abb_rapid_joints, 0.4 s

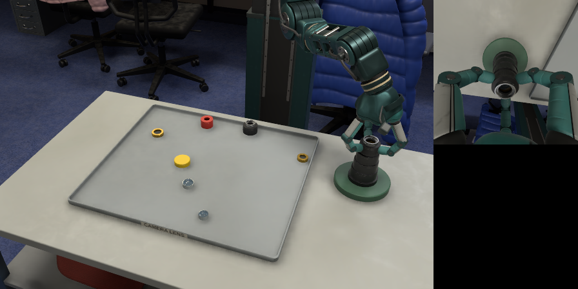R joints -37 29 79 22 -75 146, 464 336 107, -1 -1 -100, -32 -95 2, 39, tips 0 -29 136, 23 13 135, -24 14 136. Torso joints 822. Base. Camera 1368 309 755, -75 -28 -60, -34 94 -1
MoveAbsJ [-36.7,28.6,79.0,22.0,-75.1,146.4], vmax, fine, tool0;
g_MoveTo 39.2;
Set_thumb [0.0,-28.9,136.1];
Set_index [23.4,13.5,135.3];
Set_middle [-24.0,13.9,135.6];
Set_torso [821.7];
Set_base [0.0,0.0,0.0];

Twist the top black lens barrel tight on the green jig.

MoveAbsJ [-39.5,26.5,82.7,9.3,-70.1,166.4], vmax, fine, tool0;
g_MoveTo 53.0;
Set_thumb [0.0,-34.4,138.4];
Set_index [30.5,17.7,139.7];
Set_middle [-30.3,17.0,138.9];
Set_base [-0.1,0.0,0.0];
